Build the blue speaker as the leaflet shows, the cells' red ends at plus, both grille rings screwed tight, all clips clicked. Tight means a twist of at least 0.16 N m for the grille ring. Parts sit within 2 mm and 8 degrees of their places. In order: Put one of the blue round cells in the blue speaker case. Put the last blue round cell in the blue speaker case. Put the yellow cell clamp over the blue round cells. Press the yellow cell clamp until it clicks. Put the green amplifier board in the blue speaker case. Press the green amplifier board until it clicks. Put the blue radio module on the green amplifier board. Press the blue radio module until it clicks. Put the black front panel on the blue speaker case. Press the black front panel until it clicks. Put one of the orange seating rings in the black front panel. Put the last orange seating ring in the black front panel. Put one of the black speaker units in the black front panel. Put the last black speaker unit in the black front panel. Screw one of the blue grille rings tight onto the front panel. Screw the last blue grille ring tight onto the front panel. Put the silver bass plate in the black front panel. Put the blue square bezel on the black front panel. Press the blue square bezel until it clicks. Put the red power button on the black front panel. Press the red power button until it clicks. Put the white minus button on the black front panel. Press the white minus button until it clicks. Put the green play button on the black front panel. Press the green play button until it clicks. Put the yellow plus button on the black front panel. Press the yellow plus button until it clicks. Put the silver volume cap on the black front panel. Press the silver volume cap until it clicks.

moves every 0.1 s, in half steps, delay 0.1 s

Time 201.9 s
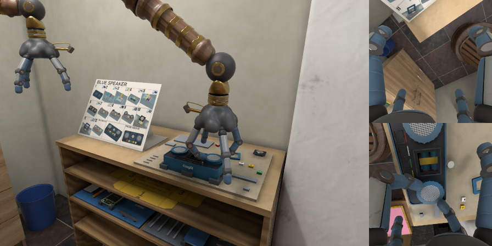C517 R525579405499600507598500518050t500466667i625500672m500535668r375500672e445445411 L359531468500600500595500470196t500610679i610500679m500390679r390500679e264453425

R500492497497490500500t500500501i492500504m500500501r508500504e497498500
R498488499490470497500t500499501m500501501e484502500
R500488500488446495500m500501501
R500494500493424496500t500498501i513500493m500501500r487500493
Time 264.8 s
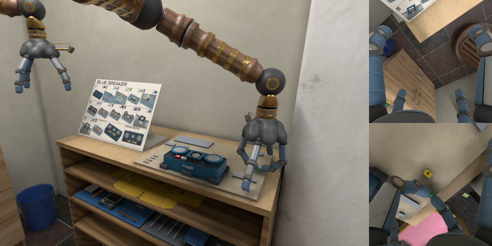C517 R562587404500600500582500443009t500485663i635500667m500514663r365500665e468466412 L360531468500600500595500470196t500610679i610500679m500390679r390500679e264453425

R414454504500496500500i497500502r508500505
R395470504500496500500r508500505e410462506
R391484503499496502500e408468502
R388494501499494502500r506500503e404474496
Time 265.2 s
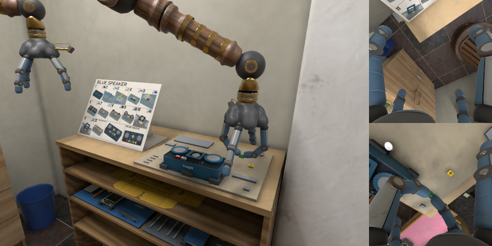C517 R542577406501600501584500446009t500485663i628500672m500514663r374500672e448456413 L359531468500600500595500470196t500610679i610500679m500390679r390500679e264453425

R389498496499494502500
R391498493499494502500
R394500490499494502500
R414506488499496502500
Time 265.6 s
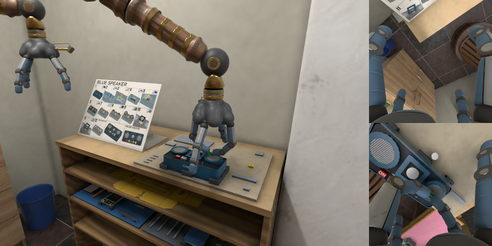C517 R517577405501600501586500450009t500485663i628500672m500514663r379500674e426450410 L359531468500600500595500470196t500610679i610500679m500390679r390500679e264453425

R444512493
R473514496500498503500
hold
R501502496
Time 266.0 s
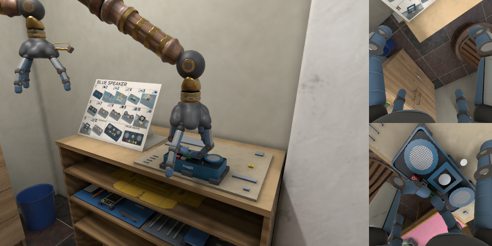C517 R506579404500600501587500451009t500485663i628500672m500514663r379500674e420450408 L359531468500600500595500470196t500610679i610500679m500390679r390500679e265453425

hold
hold
R501504498
R503510500
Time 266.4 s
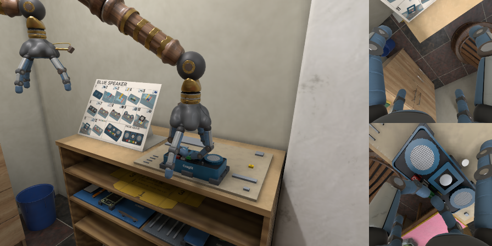C517 R506579404500600501587500451009t500485663i628500672m500514663r379500674e420450408 L359531468500600500595500470196t500610679i610500679m500390679r390500679e264453425

R504508498
hold
hold
hold
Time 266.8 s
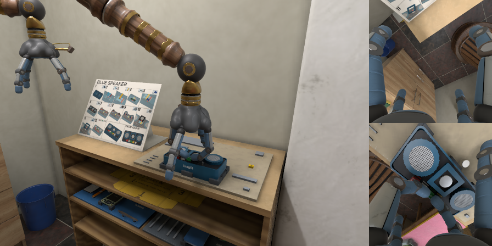C517 R506581404500600500587500451009t500485663i628500672m500514663r379500674e421451409 L359531468500600500595500470196t500610679i610500679m500390679r390500679e264453425

R500498497i503500498m500497498
Rt500501499i501500499m500499499
R501496498t500499500i501500500m500501500
Rt500498500
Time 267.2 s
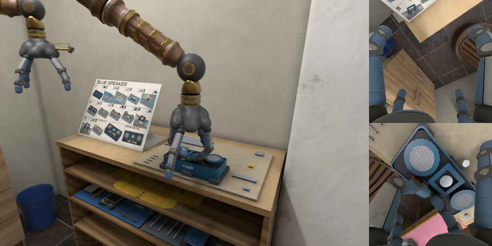C517 R506580404500600500587500451010t500485663i626500673m500515663r379500674e421451409 L359531468500600500595500470196t500610679i610500679m500390679r390500679e264453425

R503496497t500497500i502500499m500502500
R501494496t500498500i509500494m500502500r489500494
Ri513500491r482500489
Ri513500490r482500489
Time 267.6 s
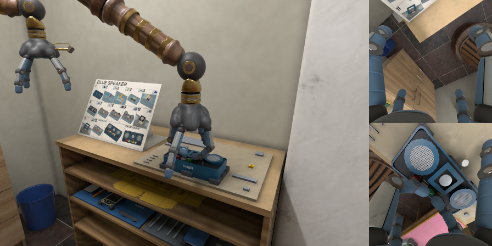C517 R506579404500600501587500451014t500483663i634500667m500517663r370500669e420450408 L359531468500600500595500470196t500610679i610500679m500390679r390500679e264453425

Ri510500492r486500490
Ri508500493r492500494
Rr495500496
Ri503500497
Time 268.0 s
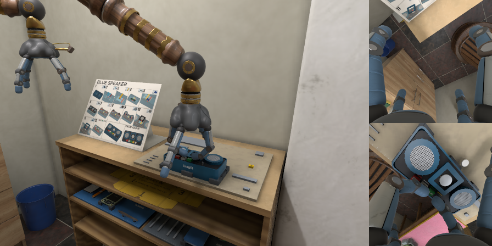C517 R506579404500600500587500451014t500483663i644500659m500517663r355500659e420450408 L359531468500600500595500470196t500610679i610500679m500390679r390500679e264453425

R503500497r499500499
hold
hold
Rr498500498
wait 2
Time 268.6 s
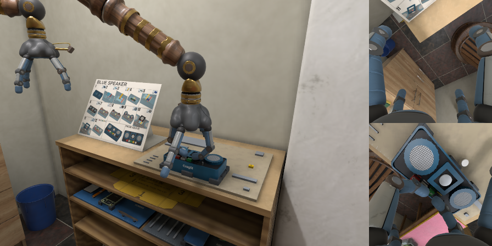C517 R506580404500600500587500451014t500483663i646500658m500517663r356500659e421451409 L359531468500600500595500470196t500610679i610500679m500390679r390500679e264453425

Rt500505500m500495500r498500498
R501500496
Rt500505500m500495500
R501502496t500505500m500495500
R500510497t500505500m500495500
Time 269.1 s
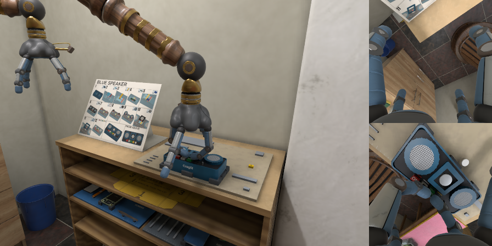C517 R506580404500600500587500451003t500489663i646500658m500511663r356500660e421451409 L359531468500600500595500470196t500610679i610500679m500390679r390500679e264453425

R501518498t500505500m500495500
R501522498t500502499m500497498r498500498
R500528497500500500500t500507494i495500504m500487490r501500500
R500534497t500513489i492500506m500479482r504500503
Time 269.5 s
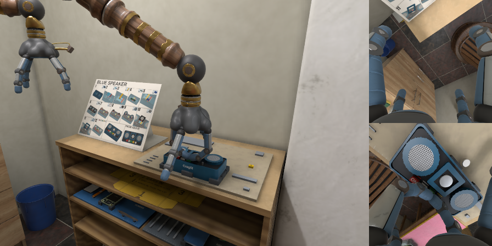C517 R506582404500600501587500451000t500493660i645500658m500508660r358500661e421453409 L359531468500600500595500470196t500610679i610500679m500390679r390500679e265453425

R498538499t500515488i492500506m500475478r507500505
Ri492500506m500476481r506500504
R498534499t500514492i492500506r504500503
Ri492500505r501500500
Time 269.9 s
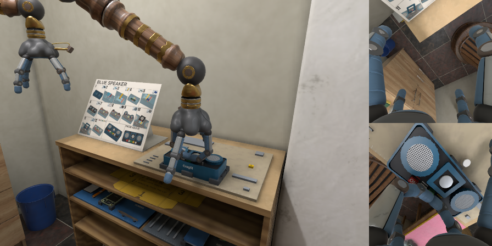C517 R506583404500600501587500451000t500495657i635500666m500508657r371500671e422454409 L359531468500600500595500470196t500610679i610500679m500390679r390500679e265453426

Ri492500505r499500499
R497532497t500513492i493500504m500476483r497500498
R497518497t500508496i501500500m500483489r490500493
R496506499t500497502i510500493m500497499r483500488
